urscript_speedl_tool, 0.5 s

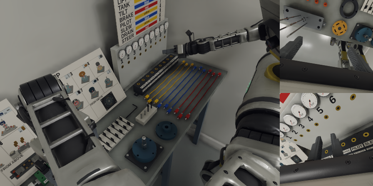R 125 552 956, -84 34 42, 54 44 72, 22. L -167 418 233, 0 100 0, 57 0 82, 110. Base. Camera 735, -3 67 74, 100 4 0

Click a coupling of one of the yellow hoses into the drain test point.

speedl(in_tool([0.055, 0.245, -0.008, -0.96, 0.14, 0.30]), a=5) # right
rq_move(204) # right
speedl(in_tool([0.000, 0.000, 0.000, 0.00, 0.00, 0.00]), a=5) # left
rq_move(0) # left
set_base([0.000, 0.000, 0.000])
